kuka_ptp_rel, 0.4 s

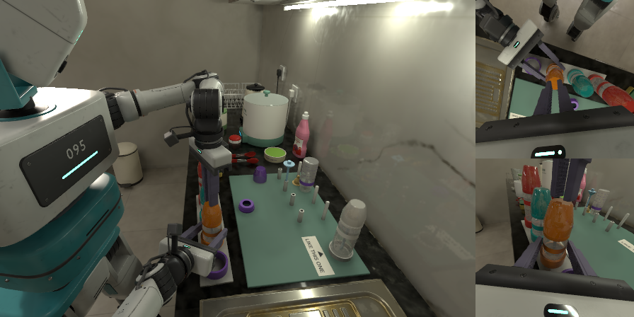R joints 86 26 -127 115 -49 -20 -54, 378 120 55, 21 91 -37, 97 -23 -1, 63. L joints 99 37 -84 116 -79 97 -59, 378 121 172, 0 0 -100, -66 75 0, 14. Torso joints 384. Base. Camera 498 -359 589, -9 85 -51, 99 12 3

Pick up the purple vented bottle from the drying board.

R: PTP_REL {A1 0.19, A2 0.97, A3 -0.05, A4 0.64, A5 -0.44, A6 0.35, A7 -0.10}
R: GRIP(74.0)
L: PTP_REL {A1 0.16, A2 6.16, A3 1.82, A4 -4.79, A5 1.14, A6 -0.29, A7 3.43}
L: GRIP(31.8)
